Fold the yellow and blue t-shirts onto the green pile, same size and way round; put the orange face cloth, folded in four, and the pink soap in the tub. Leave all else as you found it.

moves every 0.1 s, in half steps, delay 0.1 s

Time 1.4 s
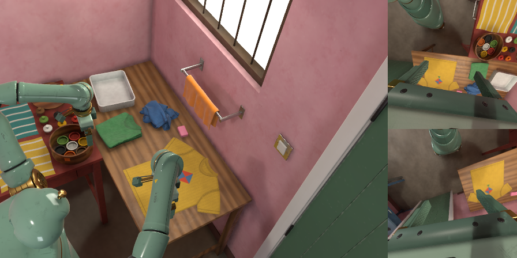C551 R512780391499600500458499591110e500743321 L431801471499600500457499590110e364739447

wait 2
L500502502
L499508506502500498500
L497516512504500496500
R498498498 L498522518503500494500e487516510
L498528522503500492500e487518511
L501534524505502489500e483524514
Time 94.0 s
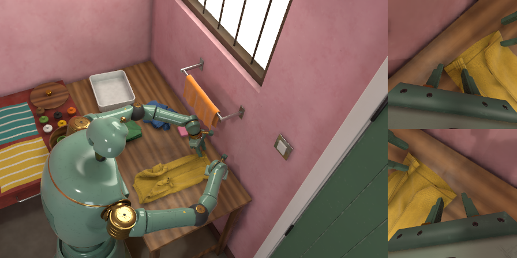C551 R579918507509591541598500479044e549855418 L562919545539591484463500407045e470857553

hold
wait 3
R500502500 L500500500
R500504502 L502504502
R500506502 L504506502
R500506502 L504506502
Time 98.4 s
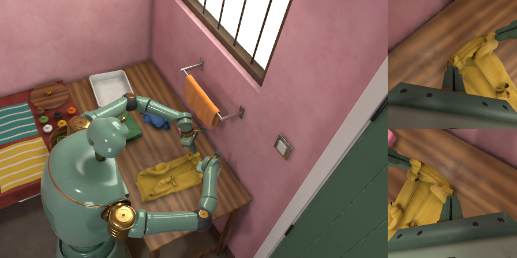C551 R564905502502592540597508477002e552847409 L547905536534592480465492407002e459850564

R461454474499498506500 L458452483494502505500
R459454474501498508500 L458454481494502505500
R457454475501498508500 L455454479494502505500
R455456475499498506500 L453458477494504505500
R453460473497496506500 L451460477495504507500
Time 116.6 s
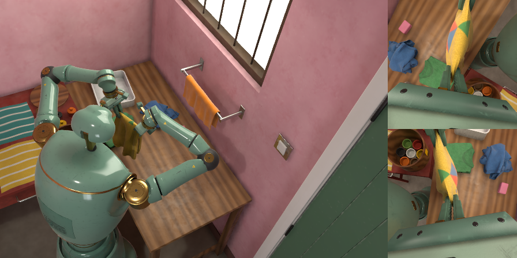C551 R479852519471590531562493578006e554818464 L452852540529594485438507422009e369821563

hold
hold
hold
hold
hold
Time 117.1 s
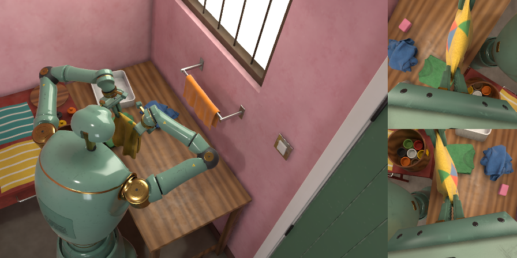C551 R479852519471590531562493578006e554818464 L452852540529594485438507422009e369821563

hold
hold
hold
hold
R499498508500500500500 L501498510500500500500
R500498520500502500500 L502498522500502500500
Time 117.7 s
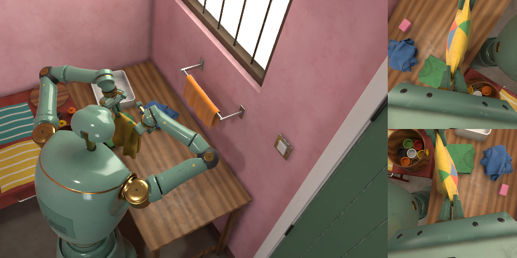C551 R479852519471590531562493578006e554818465 L452852541529594485438507422009e369821563

R500496534502504500500 L502496538500504502500
R499496542502506502500 L503496548502504502500
R499496546502506502500 L506494554502506500500
R499496548502506502500 L506496554502506500500
R499494548502506502500 L506494554502506502500
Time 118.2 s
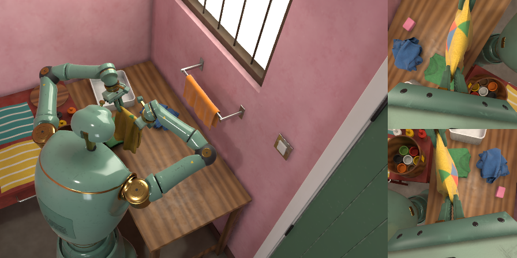C551 R479851530471590533565493575006e551818470 L453851552528595484434506425009e369820563

R499494546502506502500 L506494554502504502500
R499494546502506500500 L506494554502504502500
R499496546502506500500 L506496554502506502500
R499496548502506502500 L504496552502506500500
R499496548502506502500 L506498552502506500500
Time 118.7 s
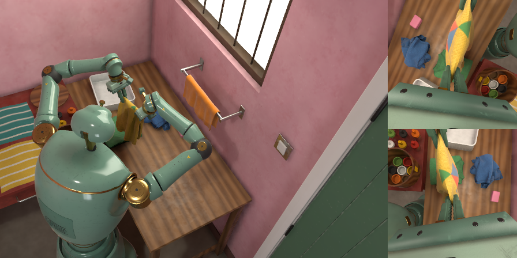C551 R479850543472589535570493571006e546817477 L454850567526595483430506429009e373818563

R499498546502506502500 L506498554502506502500
R499500546504508502500 L506500554502506502500
R499502546504508502500 L508502551504506502500
R497502547502506500500 L506504552504506502500
R499504548502506500500 L506502554502506502500
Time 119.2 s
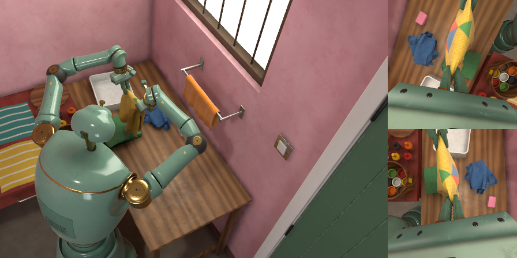C551 R479851556473588538574493567006e540818483 L456851581524596483426507433009e380816563

R499504548504508502500 L506502554502508500500
R499504546504508502500 L508504551502508500500
R499502544502508502500 L508504549502506502500
R498502536502506502500 L505504542502504502500
R499502526 L503502530504504502500
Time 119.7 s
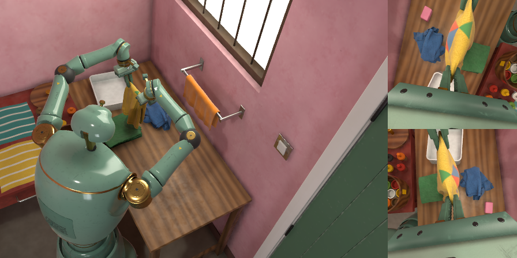C551 R479852568475588541578494562006e534819489 L457852595522596483422506438009e390815563

R499500512502502500500 L504500514
hold
hold
hold
hold
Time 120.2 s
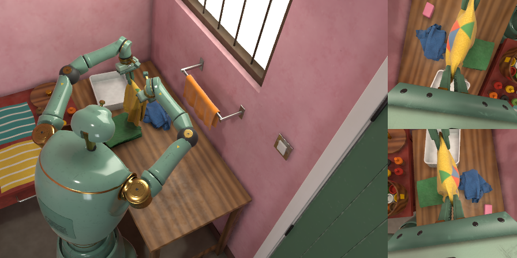C551 R479852571475587542579493561006e533819490 L458852598521597484421507439009e392815562

hold
L498498498500502500500
R498498500
hold
hold
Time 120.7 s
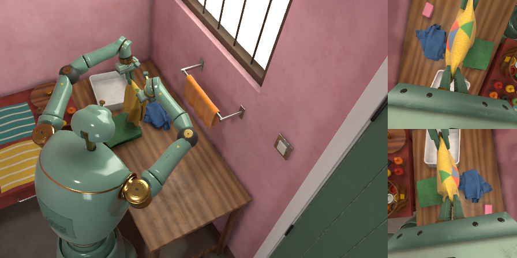C551 R478852571475587542579493561006e532819490 L458852598521596484421507440009e392815562

hold
R500496498
hold
hold
R500510498 L498508498500500498500
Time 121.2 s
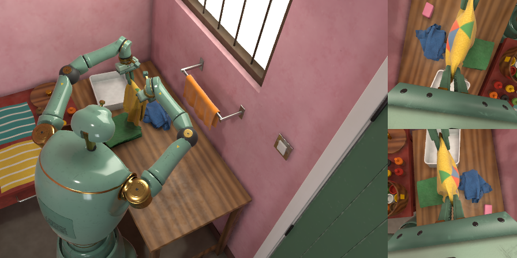C551 R478852571475587542579493561006e532819490 L458852598521596484421507440009e392815562

R498522496502502500500 L498520498
R495534494502502498500 L494534497
R491538493502502498500 L491540491502500498500
R485540488504500498500 L485540488502500496500
R480538484504500496500 L480538484501502494500
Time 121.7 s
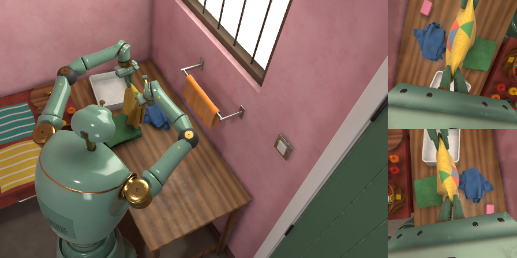C551 R477860570477587543580491560006e534823490 L456860597522596485421509439009e386820564

R476536481504500496500 L476536481504502496500
R472534479504500496500 L472534479504500496500
R471534477504500496500 L469532477502500496500
R471534477 L471532477502500496500
R471534477502500498500 L472534479504502496500
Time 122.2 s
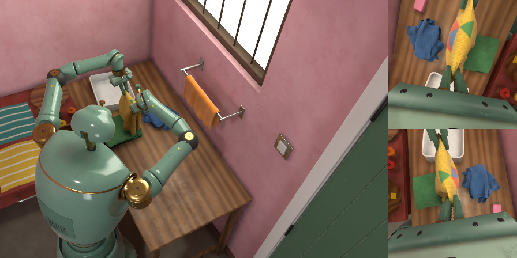C551 R471870565480587546579486560006e534827490 L450870592526596487421513440009e372827565

R471534477504500496500 L472534479504502496500
R471532477504500496500 L471532477502500496500
R471532477 L471532475502500496500
R471534477502500498500 L471532477
R471532477504500496500 L469534477502500498500
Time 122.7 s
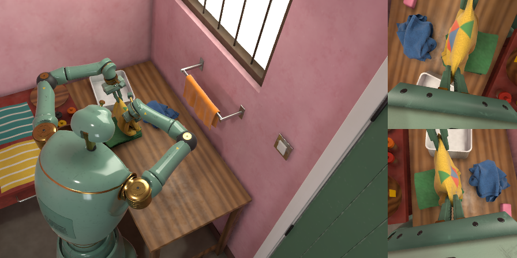C551 R463879559482586547579483559006e532831492 L442879586529595489422517440009e360833563

R471532477 L469534477502500498500
R471532477502500498500 L469534477502502498500
R469532477502500498500 L471532477502502498500
R471534477502500498500 L471532477502500496500
R471532477504500498500 L471532477502500496500
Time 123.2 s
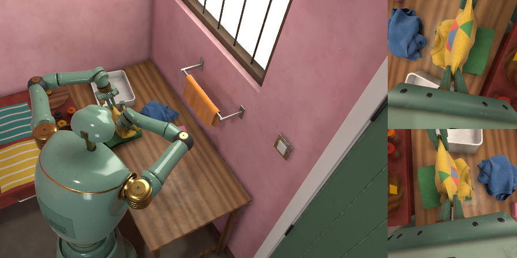C551 R455888553485586549578480559006e528834495 L435888581531595491422520441009e350837559

R471532477504500496500 L471532477
R469532475 L471532477502500498500
R469532475502500498500 L469532477504500496500
R469532477502500498500 L469532475
R471532477502500498500 L469530475502500498500
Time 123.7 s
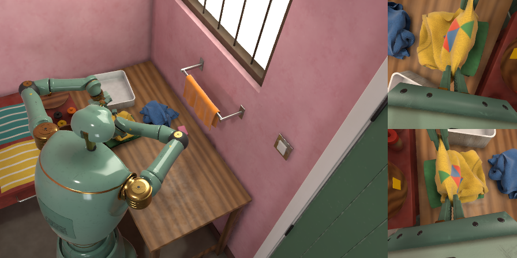C551 R447897547487585551578477559006e522838499 L427897575534594493423523441009e340841554

R471532477502500498500 L469532477
R471530477 L471530477
R474524481 L476524481
R482518484 L482518486
R491508491 L491510493
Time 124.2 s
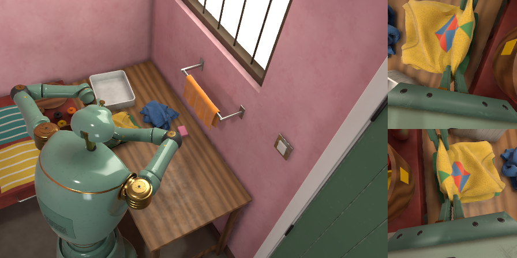C551 R440905542488585551577476558006e516842501 L419905569534594493423524441009e334843549

L498502496
hold
hold
hold
R500500500500500500527 L500500498500500498524
hold
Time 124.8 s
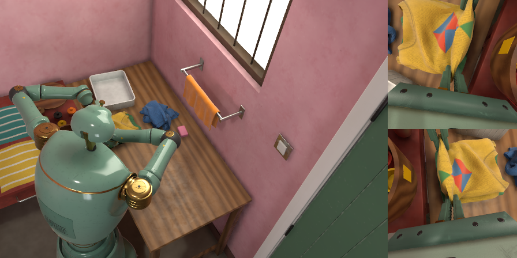C551 R440906542488585551577476559008e516843501 L419905569534594493423524441009e333843549

hold
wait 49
R500498498
R498500496 L496500498
R493500493 L493500495
R489500489 L489500491
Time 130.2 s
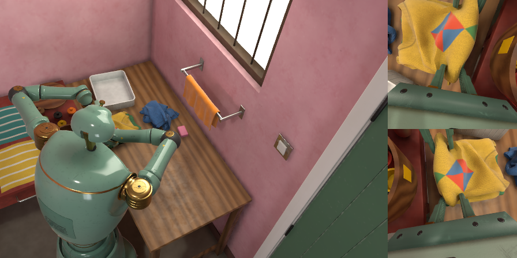C551 R439906541488585551577476559033e515843501 L418906568535594493423524441033e333843548

R487498487 L487498489502502500500
R489494487 L485494492
R490488487 L487488493
R497480490 L490480499
R505470491 L494470505
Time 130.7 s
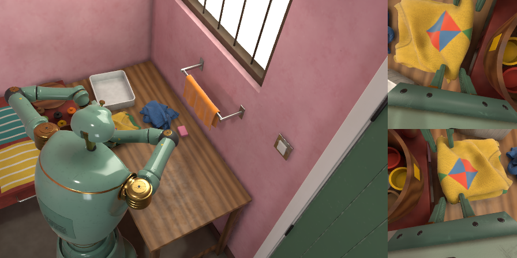C551 R437904538488585551577476558033e513841502 L415904567535594494423525442033e329842545

R516458496 L502458514498500502500
R525450503498500502500 L511450523498500504500
R533444510496500504500 L519444528498500504500
R540440516496500504500 L526440533496500504500
R544440517496500504500 L530438537497500506500
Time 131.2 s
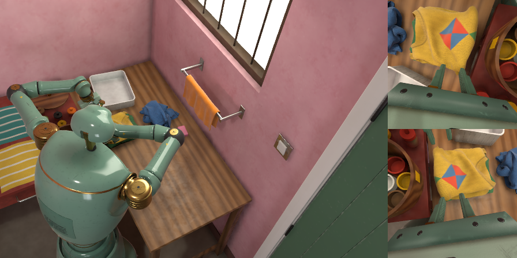C551 R443890540486585550578479559033e522834499 L418890573532594492422522441033e334839550

R546440519496500504500 L532440539497500506500
R549442521496500504500 L534442538497500506500
R549442523495500507500 L534442538497498506500e554468530
R549444525495500507500 L536444538495498507500
R547450523495500507500 L536448536495500507500
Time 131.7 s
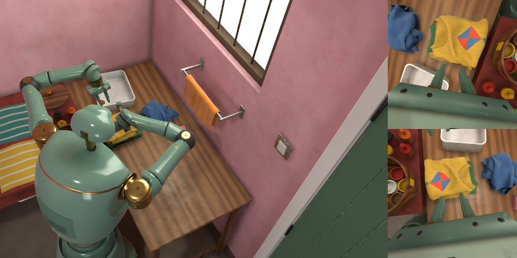C551 R456875545481586546579486560033e533828491 L427875583527595488421515440033e349832558

R538460520496500504500 L532460531497500506500
R528470515496500504500 L523472522498500504500
R515484506 L509484511
hold
hold
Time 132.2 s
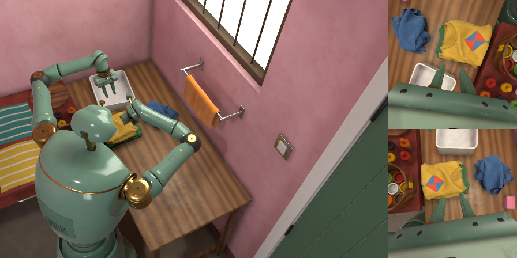C551 R463868549478587544579490560033e537826488 L432869588524596485421511440033e357828561

R498500500
R502502502502500498500
R515506506506496495500
R530514513511492493500
R547522523517488490500
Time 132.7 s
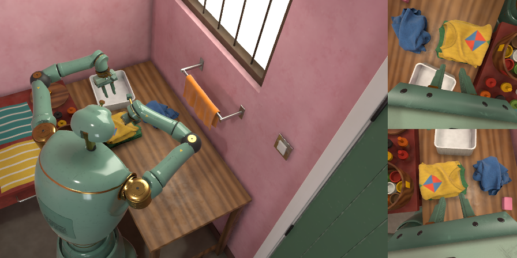C551 R466870550479586547577485562033e538827487 L432869588524596485421511440033e357828561

R560528530523484487500
R566528533525484485500
R566530533525484485500
R564528533525484485500
R562530531524484483500
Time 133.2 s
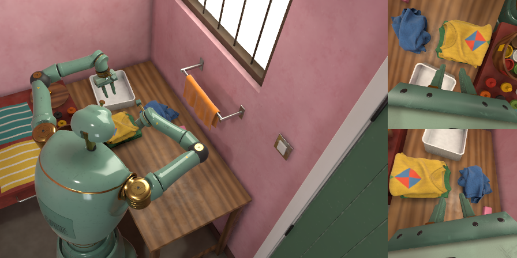C551 R482878559481577561564462567033e547834479 L432869588524596485421511440033e357828561

R556528530522484483500
R549530527520484482500
R541530524518482478500
R535532522515482474500
R530532521515484474500
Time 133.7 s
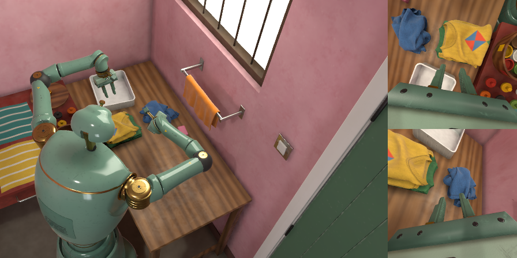C551 R495886566484569571543440567033e551840474 L432869588524596485421511440033e357828561

R528534519515484474500
R528532519513484474500
R526532519513484474500
R524532519513484474500
R526530519515484474500
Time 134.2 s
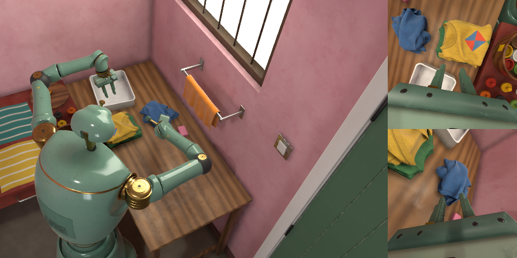C551 R502896572489563577517425564033e551844474 L432869588524596485421511440033e357828561

R526532519515484474500
R526530519513484476500
R520524516510486481500
R513516509508490485500
R506508503
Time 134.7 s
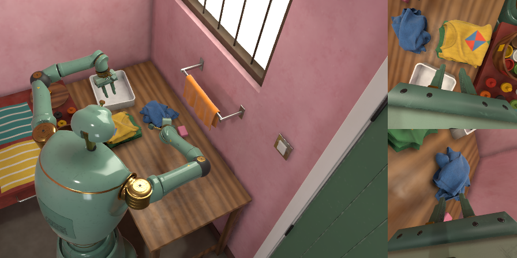C551 R508903576490556582493417556033e551849473 L432869588524596485421511440033e357828561

hold
hold
R498498500500500500495
R499500506504498502500e500518496
R501504512510496503500e499546488
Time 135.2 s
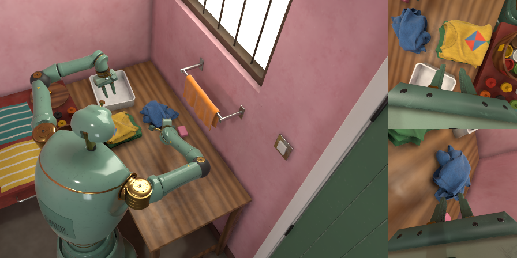C551 R508903577489555583492416554028e550851473 L432869588524596485421511440033e357828561

R506510519514494502500e492578479
R509512525516492502500e485586477
R507514525514494502500e483566488
R503514524512496503500e482540500
R498510522e483524508
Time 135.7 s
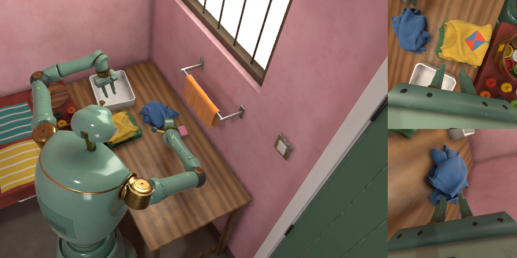C551 R509907583483545588492410544028e547867470 L432869588524596485421511440033e357828561

R496510521e481518512
R496510519e481514514
R496508519e481510514
R498508514e485510512
R497504512e489510509
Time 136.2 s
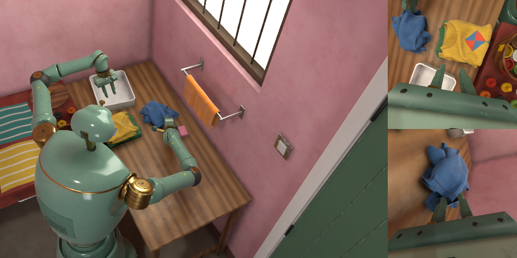C551 R509910589483544588492410543028e542871474 L432869588524596485421511440033e357828561

Re492506505
hold
L500498498
hold
hold
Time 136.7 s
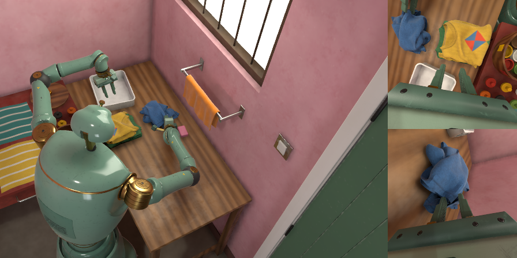C551 R508910589483544588492410543028e542871474 L432869588524596485421511440033e357828561

hold
hold
R504500500
R508500501
hold
R502498500
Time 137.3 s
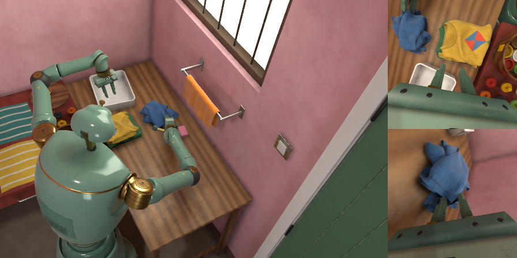C551 R510910590483544588492410543028e542871474 L432869588524596485421511440033e357828561

hold
hold
R500498500500500500490
R500498500500500500490
R500498498500500500490
R500498498500500500491
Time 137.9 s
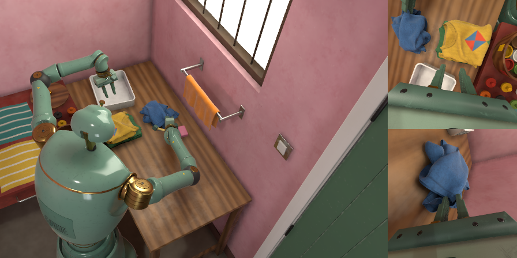C551 R510910590483544588492410543014e542871474 L432869588524596485421511440033e357828561

R500498498500500500493
hold
R500498500500500500495
hold
hold
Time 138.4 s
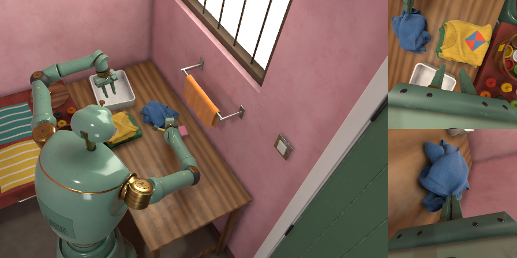C551 R510910590483544588492410543002e542870474 L432869588524596485421511440033e357828561

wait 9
R498488496
R495476492498502498500
R493462489496502498500
R492452485494502499500
R492448485
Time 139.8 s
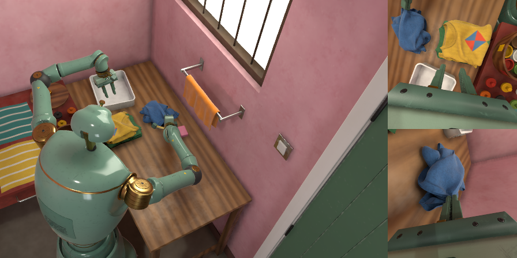C551 R509903588484546587492411545002e545867474 L432869588524596485421511440033e357828561

R490448485494500499500
R490446487494502499500
R490446487494502499500
R490446485494502499500
R490448485
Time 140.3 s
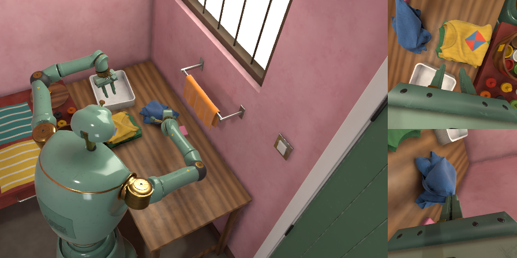C551 R506889584486551585492414550002e548857474 L432869588524596485421511440033e357828561

R492458487496500500500
R495470491496500500500
R498484496e502478504
R498494498e500488504
hold
